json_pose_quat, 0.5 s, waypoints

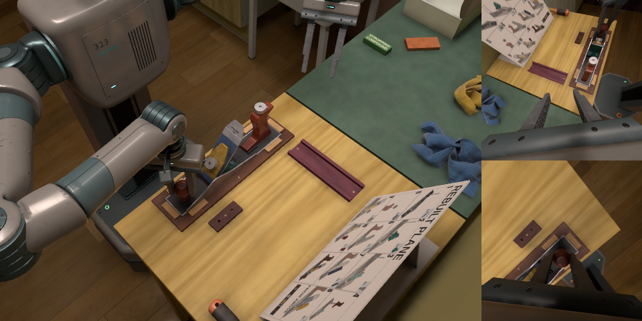R 421 -103 60, 0 0 -100, -78 -62 0, 40. L 471 323 193, 25 -44 -86, -87 -50 0, 58. Base. Camera 906 -346 959, -41 37 -83, 70 72 -3
{"right": {"position": [0.421, -0.103, 0.060], "rotation": [0.001, -0.901, 0.434, 0.000], "gripper": 0.040}, "left": {"position": [0.471, 0.323, 0.193], "rotation": [0.131, 0.835, -0.484, 0.225], "gripper": 0.058}, "base": [0.000, 0.000, 0.000]}

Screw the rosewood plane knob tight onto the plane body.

{"right": {"rotation": [0.000, -0.993, 0.118, -0.001], "gripper": 0.052}, "left": {"position": [0.470, 0.323, 0.193]}}
